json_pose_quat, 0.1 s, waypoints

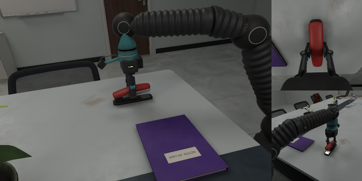R 605 -150 37, 0 0 -100, 0 -100 0, 34. Camera 704 464 352, -16 -88 -45, -97 22 -8
{"arm": {"position": [0.605, -0.150, 0.037], "rotation": [0.000, 1.000, 0.000, -0.001], "gripper": 0.034}}

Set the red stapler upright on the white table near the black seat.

{"arm": {"position": [0.604, -0.150, 0.036], "rotation": [0.000, 1.000, 0.000, 0.000], "gripper": 0.056}}
